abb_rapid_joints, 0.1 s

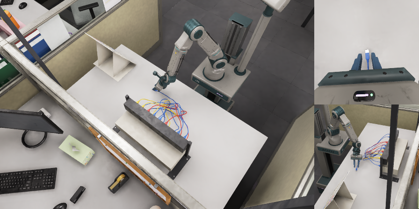R joints 40 28 16 130 -90 31 134, 430 -278 50, 13 -51 -85, -97 -23 -1, 28. Torso joints 498. Base. Camera 1088 348 1431, -35 -33 -88, -63 77 -4
MoveAbsJ [39.6,28.4,16.1,129.8,-90.3,31.2,134.2], vmax, fine, tool0;
g_MoveTo 27.7;
Set_torso [497.8];
Set_base [0.0,0.0,0.0];

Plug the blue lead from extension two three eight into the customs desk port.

MoveAbsJ [39.5,29.2,15.9,129.8,-91.6,31.2,135.5], vmax, fine, tool0;
Set_base [0.2,0.0,0.0];
